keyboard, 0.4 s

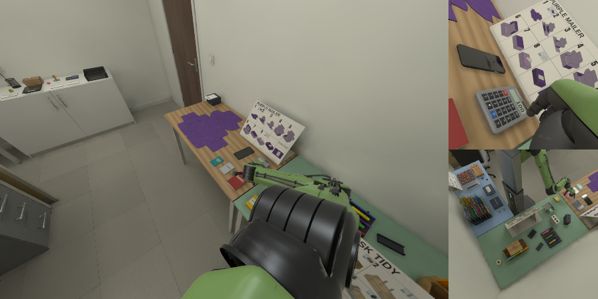R 181 712 492, 24 97 5, 32 -13 94, 71, tips 15 -12 123, 15 105 124, 6 44 74, -10 40 66. Base. Head -49 46. Camera 829, 0 72 70, 100 0 0

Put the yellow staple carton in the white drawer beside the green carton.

> a13 f42 s92 k6 e25 j2 x1
